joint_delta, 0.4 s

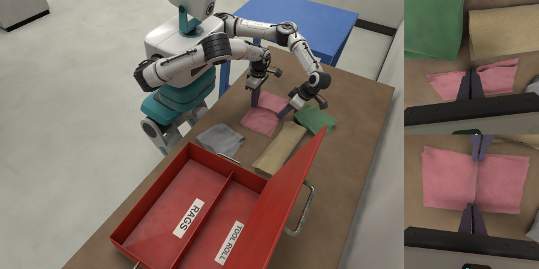R joints 127 -12 -118 93 126 -59 86, 353 102 21, 7 0 -100, 1 -100 0, 4. L joints 96 16 -100 61 116 -101 -134, 482 108 21, -38 -2 -92, 3 -100 1, 3. Torso joints 286. Base. Camera 704 -803 904, -38 53 -76, 81 59 1

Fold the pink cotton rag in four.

R527514521492529469481499 L527499508495515474505501 B500500500
